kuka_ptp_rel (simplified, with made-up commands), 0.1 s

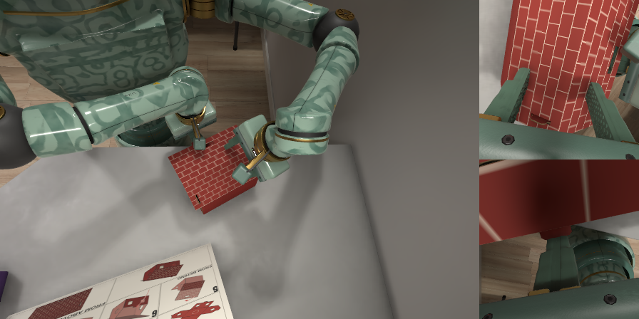R joints 112 -14 -103 96 -106 89 -109, 330 132 10, -4 -1 -100, 17 -99 0, 0. L joints 104 49 -80 99 156 -118 17, 475 196 125, -27 -31 -91, -93 -17 33, 61. Torso joints 225. Base. Camera 664 85 632, -34 21 -92, 36 93 8

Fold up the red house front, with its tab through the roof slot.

R: PTP_REL {A1 0.86, A2 -0.10, A3 0.31, A4 0.56, A5 -0.39, A6 0.14, A7 0.71}
L: GRIP(60.6)
